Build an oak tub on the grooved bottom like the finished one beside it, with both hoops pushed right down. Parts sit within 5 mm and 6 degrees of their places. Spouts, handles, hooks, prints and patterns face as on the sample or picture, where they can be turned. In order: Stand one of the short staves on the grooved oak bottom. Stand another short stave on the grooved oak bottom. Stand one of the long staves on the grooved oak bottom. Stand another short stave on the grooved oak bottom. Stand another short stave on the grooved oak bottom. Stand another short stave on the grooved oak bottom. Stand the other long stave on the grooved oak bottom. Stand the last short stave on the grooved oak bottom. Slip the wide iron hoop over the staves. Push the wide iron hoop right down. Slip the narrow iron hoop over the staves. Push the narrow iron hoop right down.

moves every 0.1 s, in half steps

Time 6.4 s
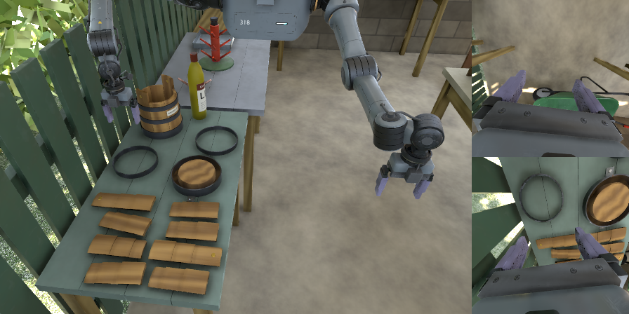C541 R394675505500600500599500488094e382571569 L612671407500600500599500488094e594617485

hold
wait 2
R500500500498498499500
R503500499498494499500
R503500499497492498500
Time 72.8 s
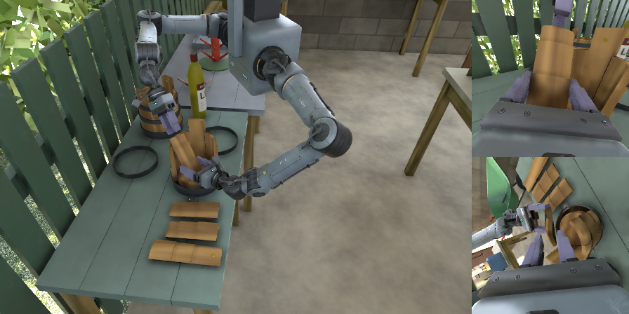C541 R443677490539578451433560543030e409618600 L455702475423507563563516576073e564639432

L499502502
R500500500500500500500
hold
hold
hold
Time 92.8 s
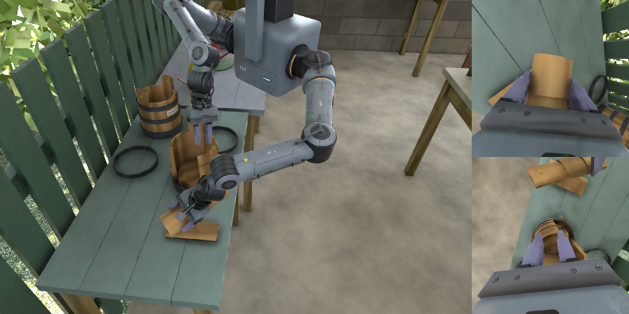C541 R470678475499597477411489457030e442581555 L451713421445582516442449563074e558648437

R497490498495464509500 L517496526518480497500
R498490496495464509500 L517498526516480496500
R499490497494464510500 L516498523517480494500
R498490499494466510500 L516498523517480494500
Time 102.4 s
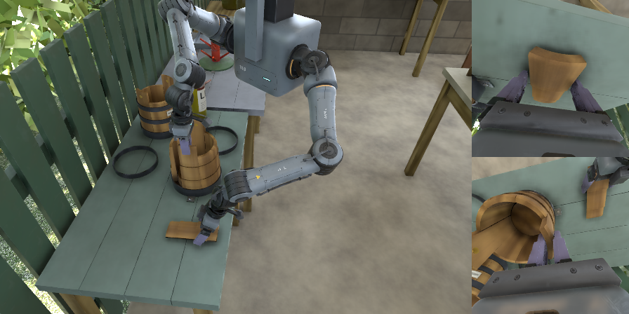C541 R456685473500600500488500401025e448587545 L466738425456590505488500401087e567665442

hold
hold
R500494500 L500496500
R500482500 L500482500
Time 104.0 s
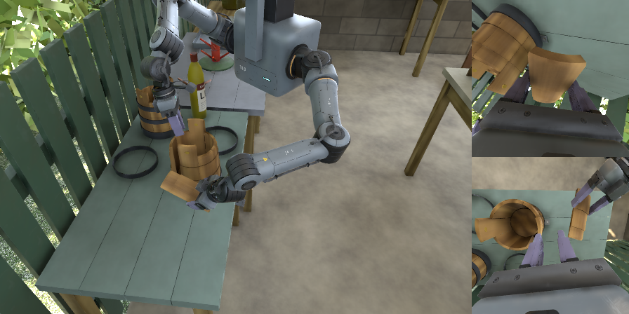C541 R453659467525596488506486401030e441580556 L466697434447565555455533417073e566646436

R489484480487490486500 L499448530528518519500e489476496
R490486482487488486500 L499454530528518519500e484482500
R488488481487488486500 L501458531527518518500e482484499
R488490481487490486500 L499462530527518518500e478486501
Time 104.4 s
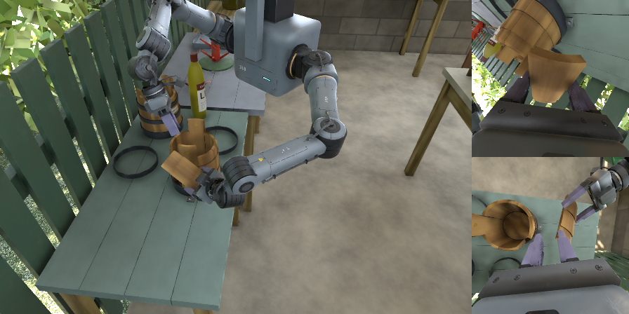C541 R450656463537591482512476404030e436584557 L466686441448544574439541433073e563641435

R491490483487490486500 L500468528528518519500e475490504
R492492486486490487500 L500474528528516519500e470498503
R495494488486490487500 L500480528528516519500e466502506
R497496489486490487500 L499488525527516518500
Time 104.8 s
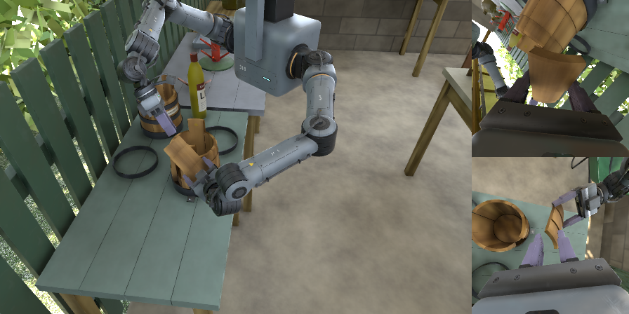C541 R449654459547585476517465408030e431588558 L466680447454520587425544451073e556640436

R499498495488492488500 L500492521523512516500
R499498497491494492500 L501494514516508512500
L502498508509506508500
R501500498498500499500 L502498501505502503500
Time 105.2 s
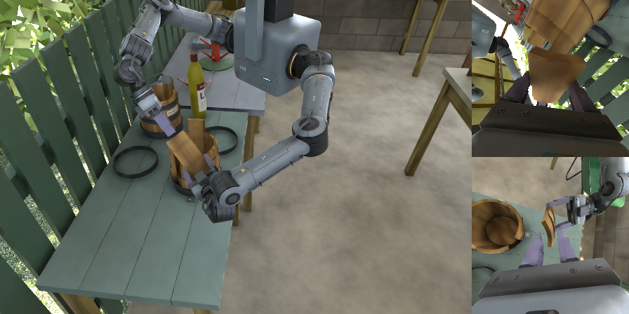C541 R448654458553580473519458411030e428591559 L466679450460504591418542462073e552641437

R501500498498500499500 L500500500
R500500500
hold
R503502499
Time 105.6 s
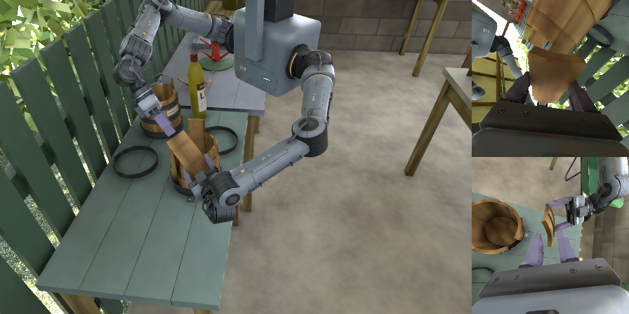C541 R449654458554580473519457412030e428591560 L466679450460503591418543462073e552642437

R506510497
R513520494
R522530490501500498500
R525534489501500498470
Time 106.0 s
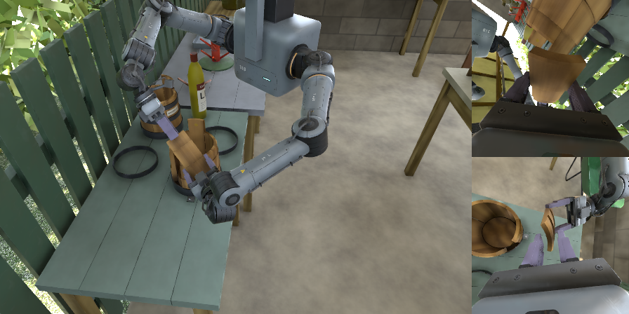C541 R451658457554580473518457411030e428593558 L466679450460503591418543462073e552642437

R518526492
R509512496
hold
hold
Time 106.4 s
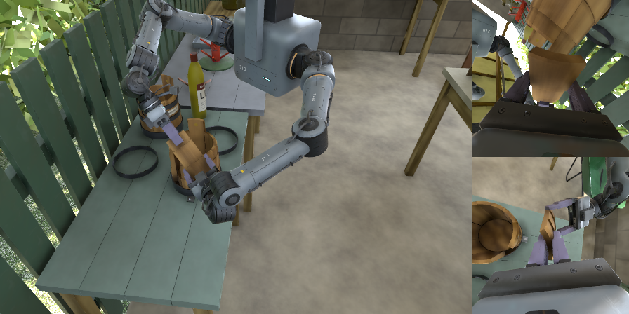C541 R454661456554580473518457411014e428595556 L466679450460503591418543462073e552642437

hold
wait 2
L500500500498500499513
hold
hold
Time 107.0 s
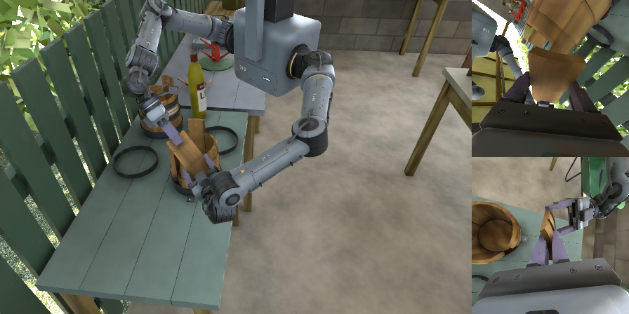C541 R454661456554579473518457412014e428595557 L466679450460503591418543462073e552642437

hold
hold
hold
hold
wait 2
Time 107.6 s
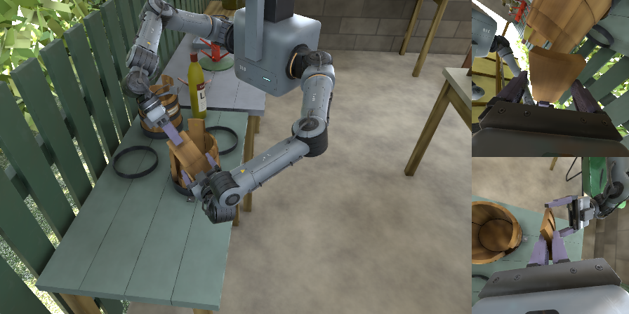C541 R454661456554580473518458411014e428595556 L466679450460504591418543462086e552642437

hold
L501498494
L504492481
R500496500500502500500 L506482466
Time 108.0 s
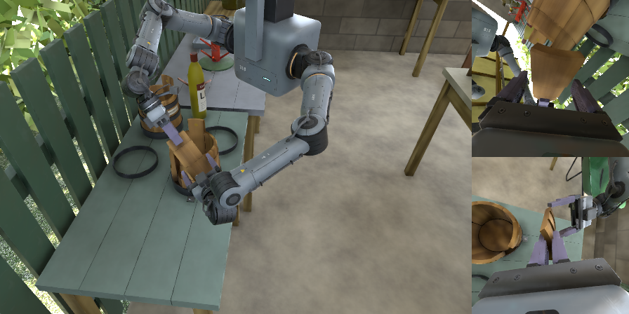C541 R454661456554580473518458411014e428595556 L466678447460504591418543462086e551640437

R498492499503504499500 L508478451496500500500
R496486500506508501500 L510476448490498497500
R493476500514514504500 L509482449483496490500
R490472501518520506500 L507488453476496486500
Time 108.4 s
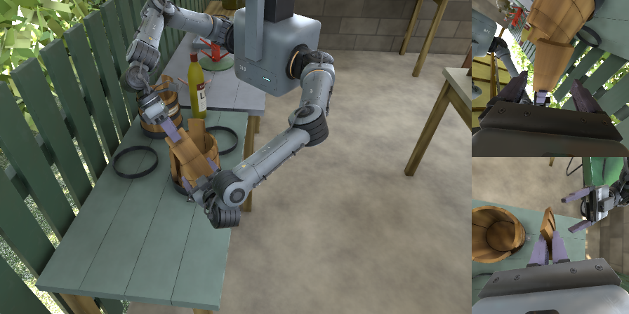C541 R453657456550583475511465407013e430593556 L468674436459515590421543456086e549632437

R483480502521524508500 L501490454471496486500
R472492504523526509500 L497490457468494484500
R469506505523528509500 L496494459467494481500
R466516506521530508500 L495498460469494482460
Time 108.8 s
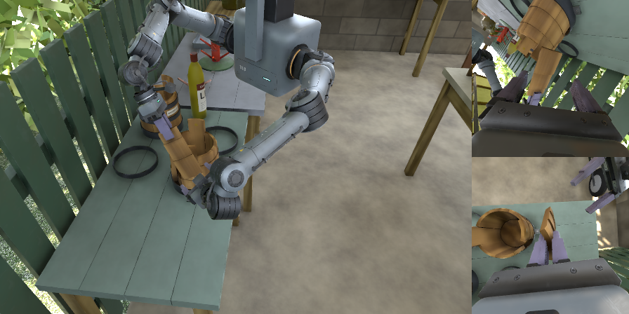C541 R447657457540589480493481402013e436589553 L468672427459541581429541443086e547621438

R463528508520530509500 L491500467468494484460
R462538510519530511500 L491502472466492483460
R464544514517530510500 L490504473466492483460
R465548517517530510500 L489506475468492484465
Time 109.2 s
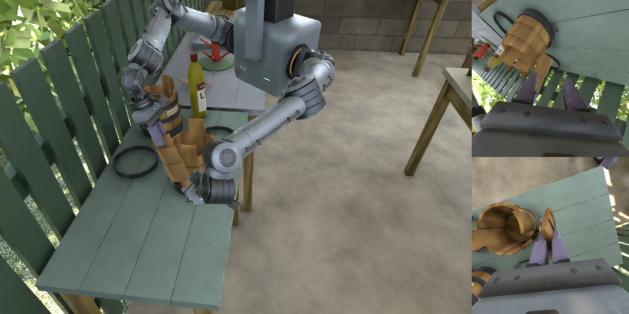C541 R439666460529595485471494405013e439591549 L466673420461565566437533430044e544612441

R466554519517532510500 L487506479468492484500
R473554522516532512500 L489508480468492484500
R480554526515532514500 L490508482468492484500
R486552529514532513500 L490508485468494484500
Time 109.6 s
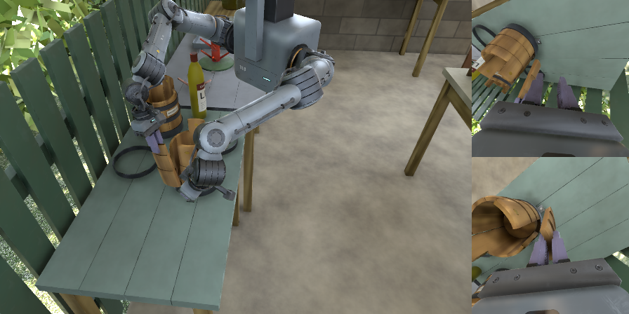C541 R433678465517598491448501414013e438594547 L463674416467583545445522419030e542606443

R494550534514532513500 L489508487468492484500
R503544539513532514500 L493510489468492484500
R515534541511532513500 L497510489468492484500
R521526543509530512500 L497506489470492485500e496490507
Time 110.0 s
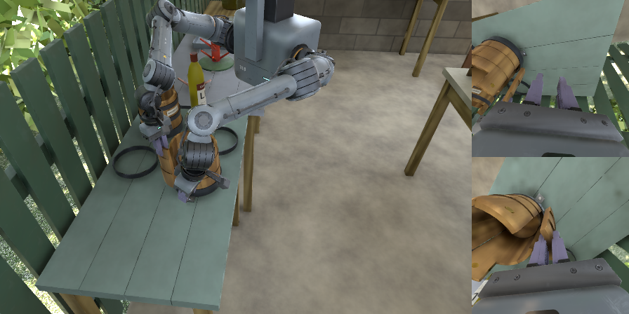C541 R435687473505600497429502430013e436595549 L462676413476595522452508413030e540601445

R524516537507524511500 L497504494475494488500e495496504
R522506527505516507500 L500504496482496492500
R514502515502508504500
R506502506 L501500498497498498500
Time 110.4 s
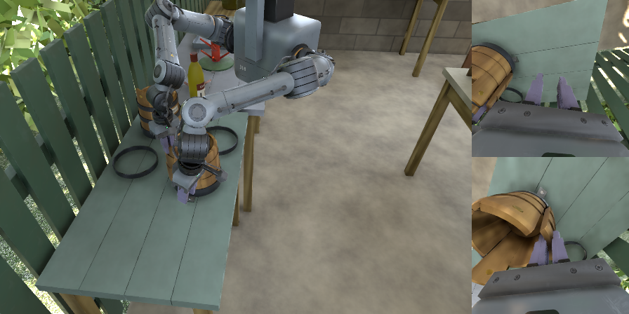C541 R439689479500600500422500438013e435594551 L462677412480598510455500411030e540600446

L500500500498500499500
hold
hold
R505502503
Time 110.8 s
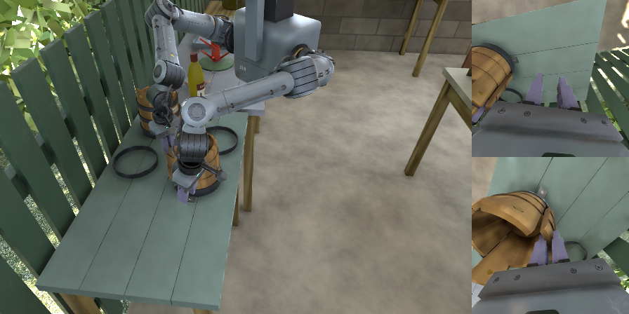C541 R439689479500600500422500438013e435594551 L462677412481598510455500411030e540600446

R509504508500502500500
R513506510
R513510510
R509514508
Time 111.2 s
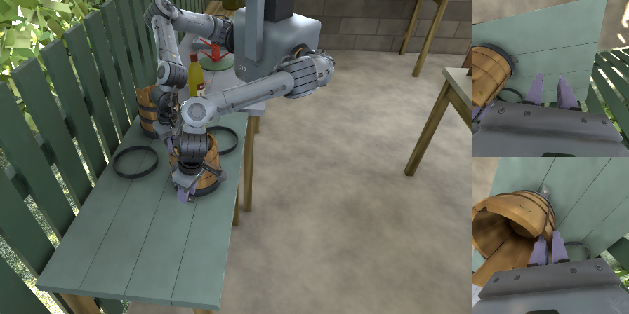C541 R442691481500600500421500438013e433594551 L462677412481598510455500411030e540600446

R504516505
R502524501
R500530500
R500532500500500500500
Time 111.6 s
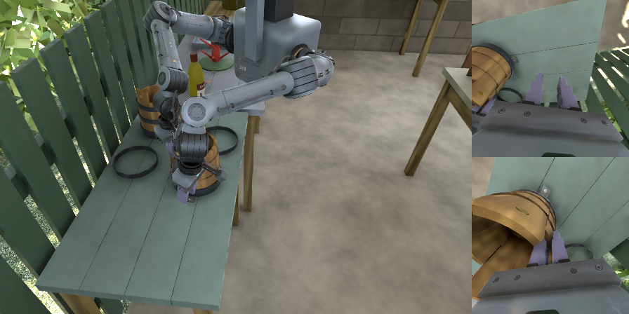C541 R442696481500600500421500439014e432597551 L462677412481598510455500411030e540600446

R500528500
R500518500
R500508500
hold
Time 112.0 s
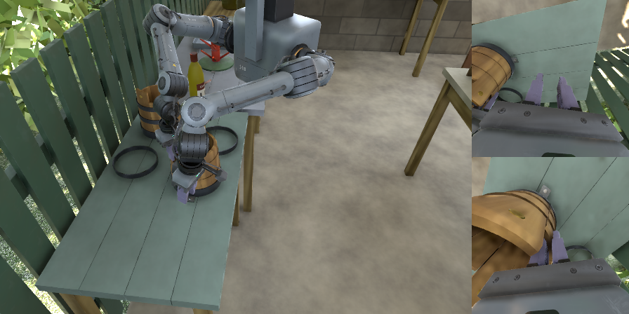C541 R442699481500600500421500439013e432599550 L462677412481598510455500411030e540600446

hold
R500500500
hold
hold
hold
R500500500500500500517
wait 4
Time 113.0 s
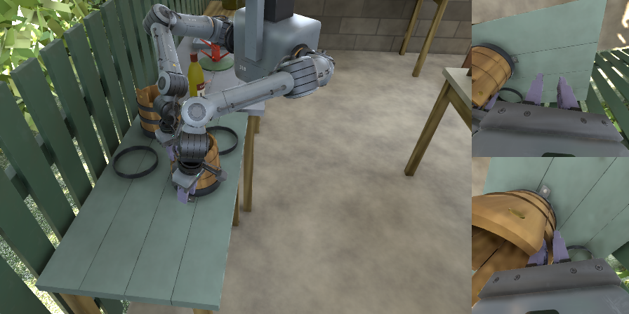C541 R442699481500600500421500439023e432599550 L462677412481598510455500411030e540600446

hold
hold
R500486500
R500466500
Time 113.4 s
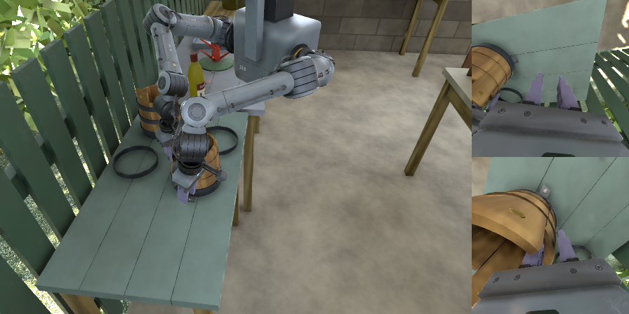C541 R442698481500600500421500439030e432599550 L462677412481598510455500411030e540600446

R500446500500498500500
R502432501500494500492
R505422503500488500500
R507418509500480500500
